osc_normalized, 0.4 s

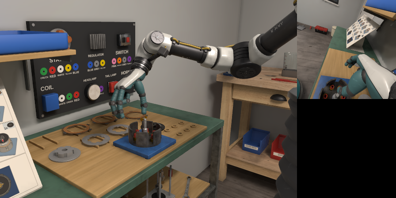R 461 -393 136, -11 27 -96, 89 46 3, 69, tips 15 6 125, 24 88 126, 6 90 125, -10 40 65, -21 39 59. Base. Camera 506 402 405, -11 -95 -27, -99 12 1

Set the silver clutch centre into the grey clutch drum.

[0.455, 0.040, -0.165, -0.163, -0.026, -0.415, -0.49, 0.000, -0.033, 0.000, 0.000, 0.014, 0.000, 0.003, 0.015, 0.002, 0.000, -0.005, 0.010, -0.001, 0.000, 0.008, 0.000, 0.000, 0.000]
